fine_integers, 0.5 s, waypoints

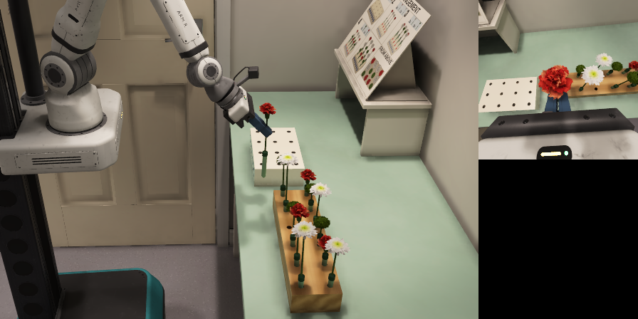R 562 -191 1046, 69 -4 -72, -5 -100 0, 2. Base. Camera 346 -1439 1750, 10 84 -53, 99 -11 2
56211,-19081,104567,28946,-751,11603,200,0,0,0

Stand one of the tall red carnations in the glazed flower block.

61066,-4,104110,29291,449,11618,37,-11,1,-1
